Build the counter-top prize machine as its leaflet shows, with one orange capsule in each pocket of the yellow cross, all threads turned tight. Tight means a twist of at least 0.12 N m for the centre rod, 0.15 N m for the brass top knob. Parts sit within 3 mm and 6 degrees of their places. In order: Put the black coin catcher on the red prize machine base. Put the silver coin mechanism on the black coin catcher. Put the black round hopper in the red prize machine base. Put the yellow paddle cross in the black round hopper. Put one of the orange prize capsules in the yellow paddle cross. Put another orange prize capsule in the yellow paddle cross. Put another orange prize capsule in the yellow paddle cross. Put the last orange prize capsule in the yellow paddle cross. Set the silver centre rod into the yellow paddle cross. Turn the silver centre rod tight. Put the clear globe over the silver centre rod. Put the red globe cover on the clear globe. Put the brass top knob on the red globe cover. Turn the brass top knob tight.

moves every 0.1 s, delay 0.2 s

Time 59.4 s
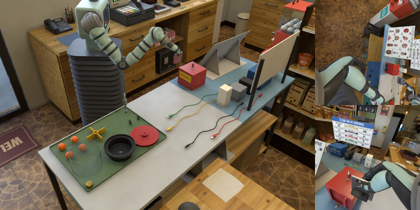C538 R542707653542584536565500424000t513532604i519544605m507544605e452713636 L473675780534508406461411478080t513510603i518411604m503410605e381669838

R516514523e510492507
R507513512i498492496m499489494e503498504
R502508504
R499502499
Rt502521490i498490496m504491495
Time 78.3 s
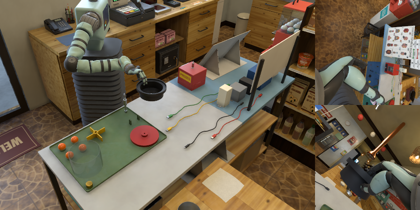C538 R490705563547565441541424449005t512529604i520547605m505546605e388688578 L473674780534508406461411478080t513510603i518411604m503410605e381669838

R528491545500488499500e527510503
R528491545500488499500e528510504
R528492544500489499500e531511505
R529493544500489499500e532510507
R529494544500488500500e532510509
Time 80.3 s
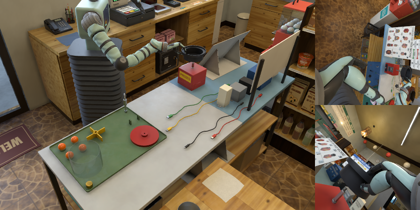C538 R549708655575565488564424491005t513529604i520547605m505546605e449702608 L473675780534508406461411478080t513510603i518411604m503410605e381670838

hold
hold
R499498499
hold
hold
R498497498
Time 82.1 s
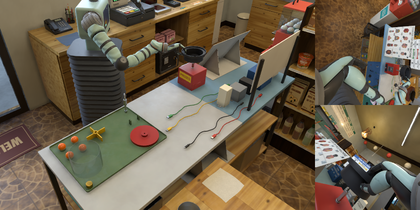C538 R549709655575565489564424491005t513529603i520547605m505546604e449702608 L473675780534508406461411478080t513510603i518411604m503410605e381670838

R500515498501500501500
R499518498501500501500
R499519500
R499520500
R498519499t501509498e498504503
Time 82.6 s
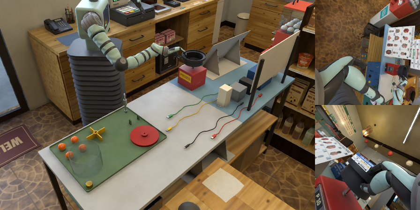C538 R550717654574567490566426489005t513529603i520547605m505546604e448705610 L473675780534508406461411478080t513510603i518411604m503410605e381670838

R498514499
R499508499
R499504500
R498501500
hold
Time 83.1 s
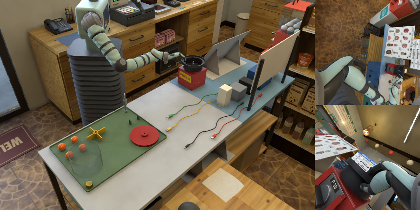C538 R550726654574567490566426489005t513529604i520547605m505546604e447707611 L473675780534508406461411478080t513510603i518411604m503410605e381670838

hold
hold
R499499499t501507498i499497499m500496498
Rt500502499i500499499m500499499
Rt500499500i500501500m500501500
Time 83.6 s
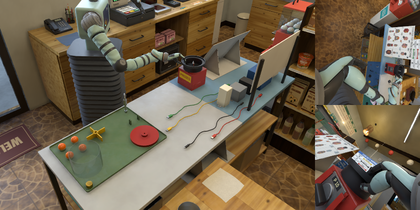C538 R550727655574567490566426489005t513529604i520547605m505546604e447707611 L473675780534508406461411478080t513510603i518411604m503410605e381670838

R499498499t500498500
Rt500498500i500501500m500501500
Rt500497500i500502500m500502500
Rt500494501i500506500m500508500
Rt500487500i500512500m500514500
Rt500484500i500516500m500517500
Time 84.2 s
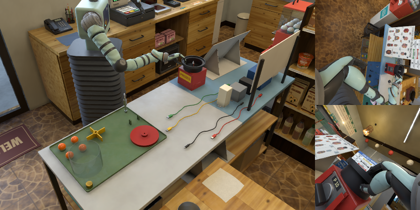C538 R550727655574567490566425489011t513526604i520550605m506549605e447707611 L473675780534508406461411478080t513510603i518411604m503410605e381670838

Rt500482500i500518500m500518500
Rt500488500i500514500m500513500
Ri500508500m500508500
hold
hold
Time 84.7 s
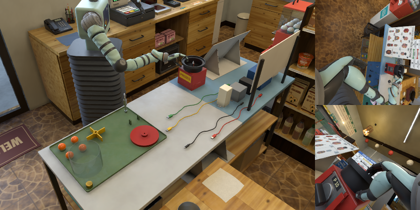C538 R550727655574567490566425489054t513506604i520573605m506573605e447707611 L473675780534508406461411478080t513510603i518411604m503410605e381670838

Rt500497500
hold
hold
Rt500497500
hold
Rt500496500
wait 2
R498495500t500495500
R497490500
R495483500t500498500
R494477500500499501500t500502500
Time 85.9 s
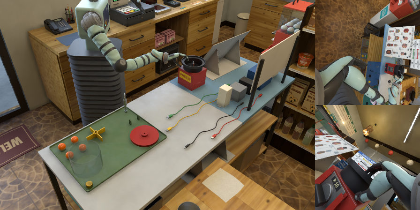C538 R549725655574567490566425489060t512502605i520574605m506575605e447707611 L473675780534508406461411478080t513510603i518411604m503410605e381670838

R496470499e504490492
R498466499500500500500e507488493
R499472500e506491496
R499480499t500501500e504494498
R499489499
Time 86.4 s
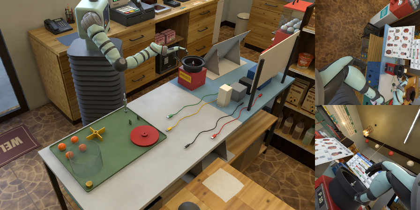C538 R548711655573567490566426490059t513503605i520574605m506575605e448703607 L473675780533508406461411478080t513510603i518411604m503410605e381670838

hold
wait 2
Ri499501500m500499500
Rt500497500i498505500m499490498
Rt500492500i496510500m498472484
Rt500488499i494512499m499467469
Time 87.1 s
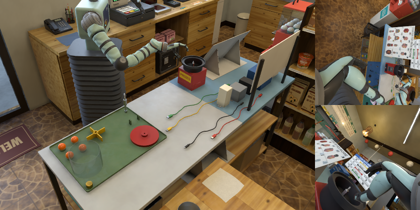C538 R548708655573567490566426490058t513503605i519576605m505572605e449702607 L473675780534508406461411478080t513510603i518411604m503410605e381669838

Rt500489499i495509499m501475466
Rm501489477
hold
Rm500499495
Rm500500496
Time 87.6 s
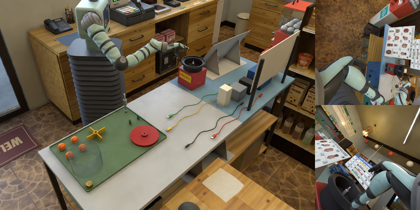C538 R548708655573567490566426490059t513490603i513587604m505536567e449702607 L473675780534508406461411478080t513510603i518411604m503410605e381669838

hold
hold
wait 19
R496491493501501500500
R493484485503501500500
R487483471508502501500
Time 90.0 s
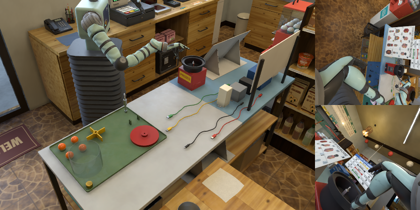C538 R548708655573567490566426490060t513490603i513587604m505536563e448702606 L473675780534508406461411478080t513510603i518411604m503410605e381669838

R481485457511503502500e476490470
R477489451512504502500e470488467
R476493449513505501500e466489469
R476496450513506500500e462489471
R475498451513506499500t500507501i499497501
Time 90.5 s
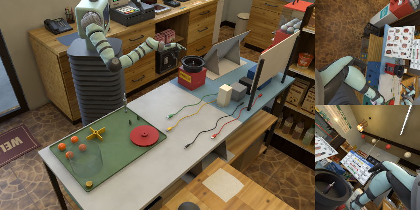C538 R539701635571570499568431474060t513490603i513587604m505536563e435696591 L473675780533508406461411478080t513510603i518411604m503410605e381670838

R473500452513506499500t500513501i499492501
R472501452512507498500t500515501i500488501
R470502453512508497500t500512500i500489500e457490486
R469504454511509497500t500511500i500491499e457491490
R468505456510510496500t500507500i500492500e457498496
